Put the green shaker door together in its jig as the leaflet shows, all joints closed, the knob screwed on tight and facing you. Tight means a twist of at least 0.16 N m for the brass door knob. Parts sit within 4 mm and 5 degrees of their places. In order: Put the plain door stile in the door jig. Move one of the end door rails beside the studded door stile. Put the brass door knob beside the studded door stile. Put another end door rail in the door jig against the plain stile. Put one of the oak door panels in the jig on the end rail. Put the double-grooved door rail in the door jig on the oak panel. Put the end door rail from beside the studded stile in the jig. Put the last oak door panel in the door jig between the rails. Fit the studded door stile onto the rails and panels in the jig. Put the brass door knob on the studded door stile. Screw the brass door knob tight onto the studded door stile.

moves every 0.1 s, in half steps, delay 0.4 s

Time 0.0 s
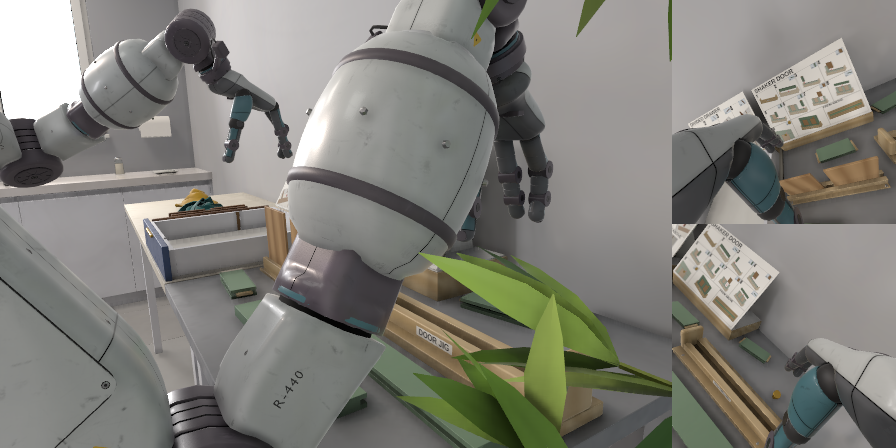C511 R545525376500600500572500570119t521486652i530630654m506630655e474559314 L459510488500600500428500431119t521513652i530370654m506370654e337504486

hold
B500502499
B500506495
B500511490
B500518485
B499524481
B499529477
B499532473
B500535470
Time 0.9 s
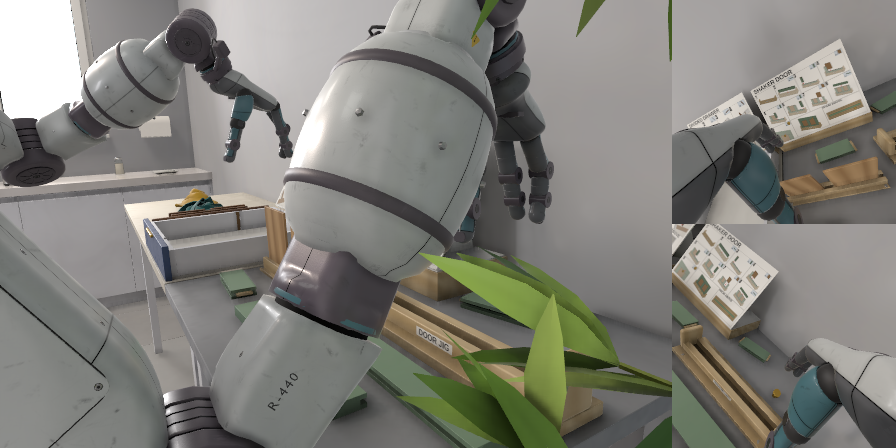C511 R544525375500600500573500569119t521486652i530630654m506630655e472559314 L460510488500600500427500432119t521513652i530370654m506370654e338504488

B500537468
B500539467
B500539468
B500538468
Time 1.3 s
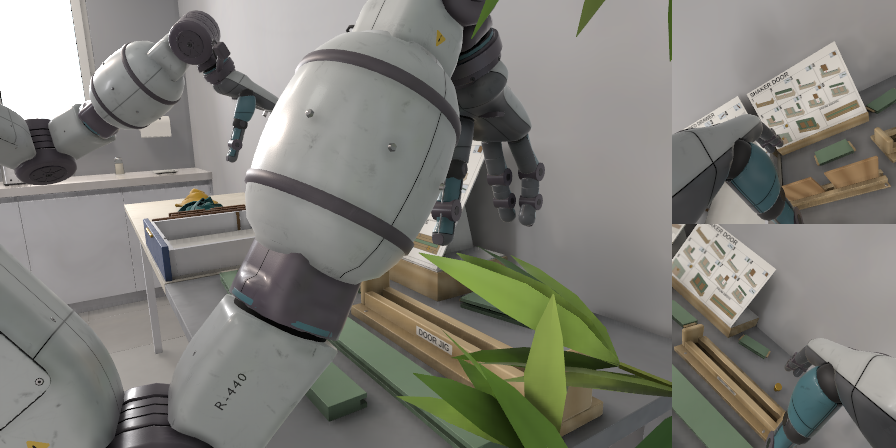C511 R539525372500600500576500565119t521486652i530630654m506630655e463559315 L461510490500600500424500435119t521513652i530370654m506370654e340504497

B500536470
B500533472
B500530475
B499525479
